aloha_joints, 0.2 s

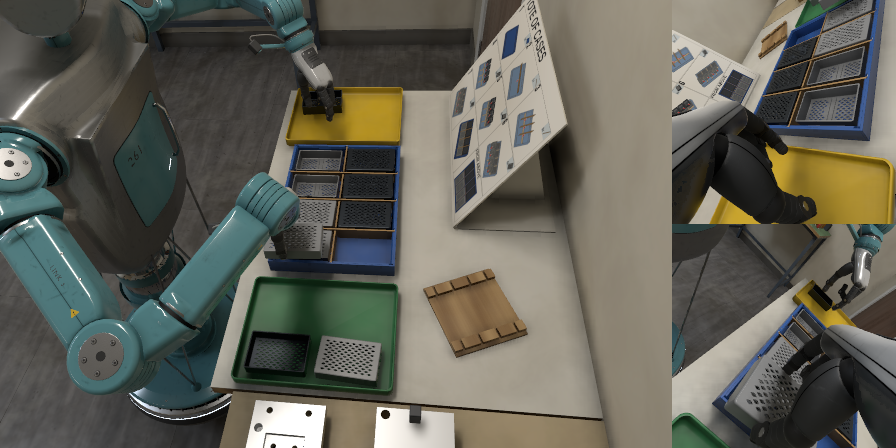R joints 67 46 -54 111 95 -80 -37, 429 -139 89, -1 -2 -100, -6 100 -2, 41, tips 15 9 124, 16 85 126, 6 45 62. L joints 49 67 -41 128 71 -65 10, 440 235 76, -1 0 -100, -75 67 0, 37, tips 15 -11 124, 15 -82 126, 6 -43 74. Torso joints 266. Base. Camera 647 -716 826, -13 63 -76, 99 11 -8
[0.849, 1.176, -0.715, 2.226, 1.237, -1.129, 0.174, 0.38, 0.015, -0.011, 0.124, 0.015, -0.082, 0.126, 0.006, -0.043, 0.074, 1.170, 0.804, -0.942, 1.934, 1.664, -1.388, -0.641, 0.43, 0.015, 0.009, 0.124, 0.016, 0.085, 0.126, 0.006, 0.045, 0.062, 0.266, 0.000, 0.000, 0.000]

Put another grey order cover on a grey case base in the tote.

[0.780, 1.335, -0.665, 2.137, 1.497, -1.012, -0.167, 0.38, 0.014, -0.011, 0.124, 0.015, -0.082, 0.126, 0.006, -0.043, 0.074, 1.215, 0.656, -0.994, 1.897, 1.575, -1.383, -0.517, 0.26, 0.016, 0.019, 0.124, 0.016, 0.074, 0.125, 0.006, 0.045, 0.062, 0.266, 0.000, 0.000, 0.000]
